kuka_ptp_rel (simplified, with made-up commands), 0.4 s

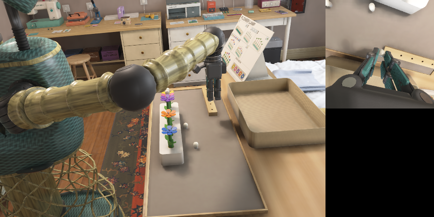R joints 110 30 78 94 107 87 -118, 772 -40 121, 1 0 -100, 0 100 0, 17. Torso joints 505. Base. Camera 616 -1110 673, -4 87 -49, 100 0 -9

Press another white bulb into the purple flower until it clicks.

PTP_REL {A1 4.66, A2 6.72, A3 1.31, A4 9.34, A5 2.97, A6 2.60, A7 2.97}
GRIP(0.3)
